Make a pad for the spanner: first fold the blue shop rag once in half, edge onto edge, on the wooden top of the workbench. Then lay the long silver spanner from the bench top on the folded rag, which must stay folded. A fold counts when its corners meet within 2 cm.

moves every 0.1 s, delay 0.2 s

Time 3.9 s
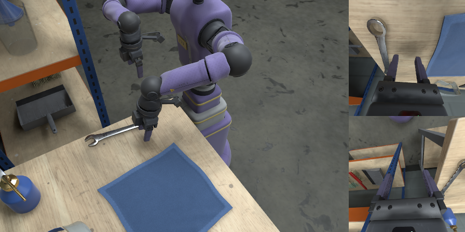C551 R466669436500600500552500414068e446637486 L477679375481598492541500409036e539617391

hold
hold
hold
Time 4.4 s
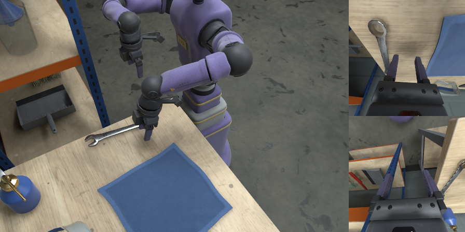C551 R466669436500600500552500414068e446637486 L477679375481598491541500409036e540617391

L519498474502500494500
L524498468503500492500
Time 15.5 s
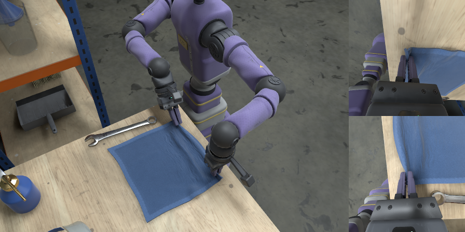C551 R503683388532579447415499448004e464650464 L529684346500600500414500448005e567643388

R504461505498500502500 L505461507499500501500
R509462506498500502500 L509462508
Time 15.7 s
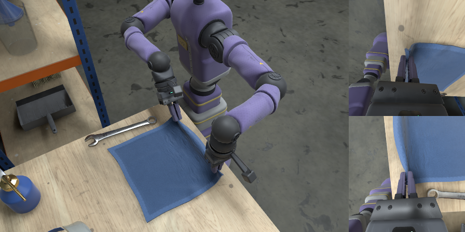C551 R503676388530579446415497448004e463647464 L529677346499600500414499448005e566639389

R516470511498500503500 L516469512e507494505
R522479516498500503500 L522476516499500501500e514504506
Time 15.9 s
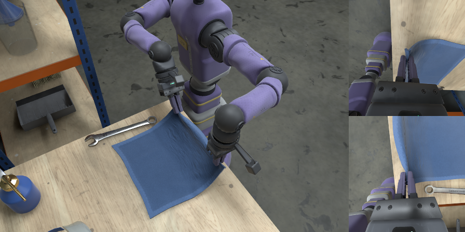C551 R504667389529578445415495448004e464642464 L530669347499600499414498448005e566635389

R525487517 L524484517e517502509
R525492517499500501500 L524491518e520491515
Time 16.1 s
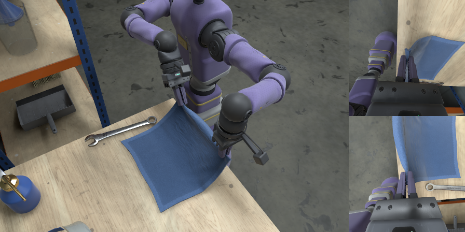C551 R508661392527578444415492448004e465637464 L534662349498600499414498448005e568634390

R520498515 L522497516e519485517
R510507509 L512507510e512488513
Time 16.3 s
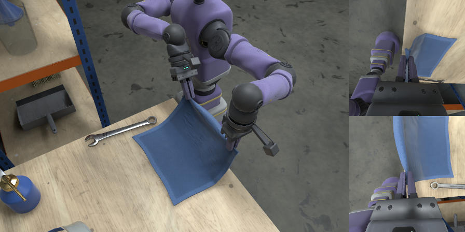C551 R513659395526578443415491448004e465634465 L539659352497600498414497448005e572634392

R502512503 L503513504e504494505
R499509501
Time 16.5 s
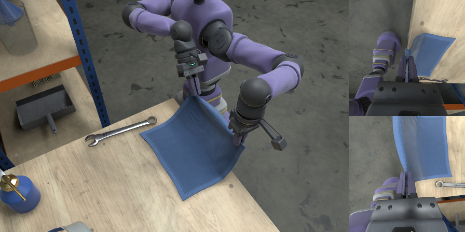C551 R517659398526578442415490449004e466633464 L543659355497600498415497448005e577631397

hold
hold
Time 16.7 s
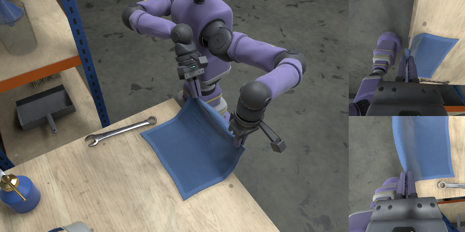C551 R517662398526578443415491448004e466634464 L543662355498600498414497448005e578629399

R501499502 L501500503
hold
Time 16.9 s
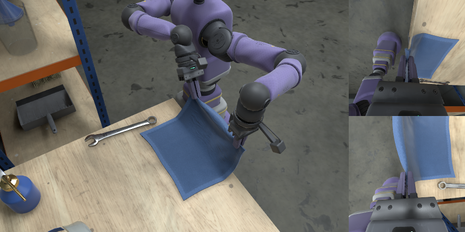C551 R517662398526578443415490448004e466634464 L543662355498600498414497448005e578629399

hold
hold
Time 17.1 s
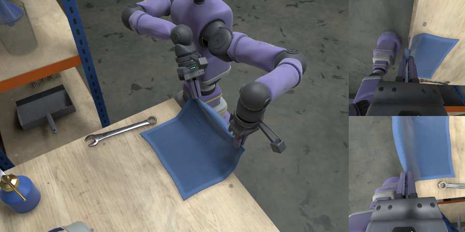C551 R517662398526578443415490448004e466634464 L543662355498600498415497448005e578629399

R494498498499499501500 L494498498e492499494
R487496495498499502500 L487496494e485497490
R479496491498500503500 L479496490499499501500e479495487
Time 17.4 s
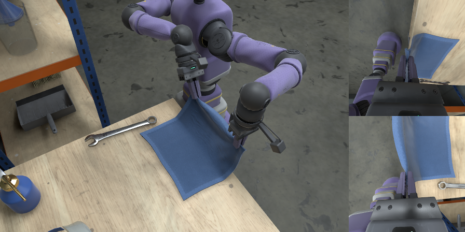C551 R517662398526578443415490448004e466634464 L543662355498600498415497448005e578629399

R473497487497500504500 L474497488e474494486
R469499485496500504500 L470500486e469491486
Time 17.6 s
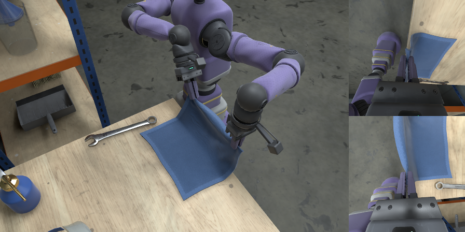C551 R514662396525577442415489448004e465634465 L540661353498600498414498448005e576628397

R467503484496500504500 L467503484499500502500
R467509484496499505500 L467508484
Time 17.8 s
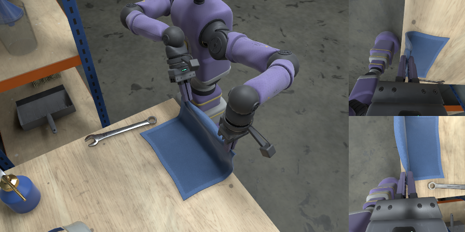C551 R508661393523577441416486448003e464635465 L535661350498600498415497447005e570626394

R469514484496499505500 L468514484499500502500
R473519485497500504500 L471520485
